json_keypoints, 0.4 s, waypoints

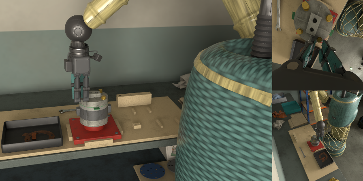R 634 58 180, 0 1 -100, -93 36 1, 21. Base. Camera -247 658 642, 66 -65 -38, -69 -72 3
{"arm": {"points": [634.9, 56.5, 299.7, 653.6, 50.3, 179.6, 615.4, 65.2, 179.9]}, "base": [0.0, 0.0, 0.000]}

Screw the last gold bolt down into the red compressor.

{"arm": {"points": [615.9, 53.7, 299.5, 636.0, 66.9, 179.6, 596.0, 42.2, 179.4]}, "base": [0.1, 0.1, 0.000]}
